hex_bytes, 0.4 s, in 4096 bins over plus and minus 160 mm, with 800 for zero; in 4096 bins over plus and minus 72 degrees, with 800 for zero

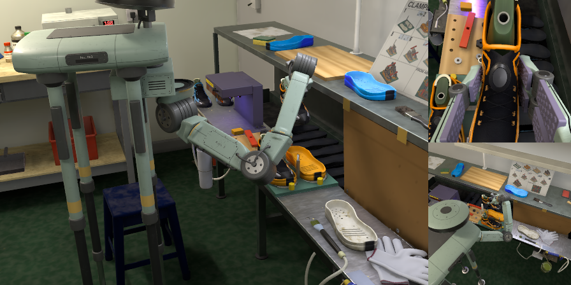R 256 581 1788, -4 68 74, 95 -20 24, 43. Base. Camera 859, -2 38 92, 100 5 0

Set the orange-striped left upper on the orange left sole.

4D985890D8298087C3B61800800800
